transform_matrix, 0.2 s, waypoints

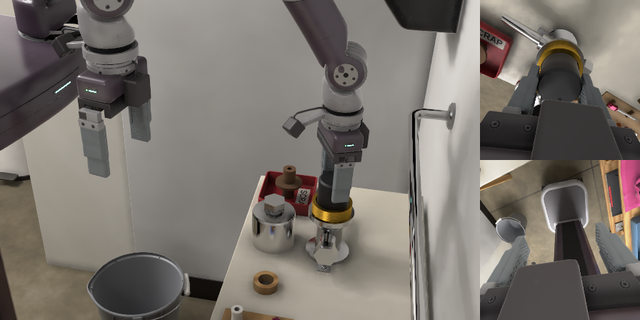R 287 12 318, 0 0 -100, 0 -100 0, 94. L 523 299 149, 1 0 -100, 56 -83 0, 55. Camera 731 -605 758, -34 78 -52, 92 40 1
right matrix: 1.000 0.000 -0.002 0.287 0.000 -1.000 -0.002 0.012 -0.002 0.002 -1.000 0.318; gripper: 0.094
left matrix: 0.832 0.555 0.005 0.523 0.555 -0.832 -0.001 0.299 0.004 0.003 -1.000 0.149; gripper: 0.055

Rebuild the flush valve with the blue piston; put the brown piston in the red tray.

right matrix: 1.000 0.000 -0.001 0.286 0.000 -1.000 -0.002 0.012 -0.001 0.002 -1.000 0.317
left matrix: 0.833 0.554 0.003 0.523 0.554 -0.833 -0.001 0.299 0.002 0.003 -1.000 0.154; gripper: 0.072
